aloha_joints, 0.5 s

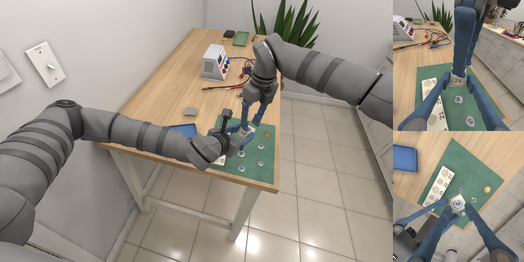R joints 89 16 -91 71 -125 107 -19, 617 -54 133, 0 0 -100, 64 -76 0, 34. L joints 72 30 -101 114 18 -66 -75, 593 -34 106, 79 -45 -42, -50 -87 -1, 43. Camera 98 19 605, 67 16 -72, 23 -97 0
[1.260, 0.530, -1.759, 1.994, 0.318, -1.157, -1.317, 0.34, 1.560, 0.274, -1.586, 1.238, -2.175, 1.875, -0.334, 0.27]

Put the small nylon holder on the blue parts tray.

[1.244, 0.545, -1.753, 2.013, 0.330, -1.237, -1.267, 0.25, 1.575, 0.274, -1.589, 1.214, -2.165, 1.885, -0.364, 0.27]
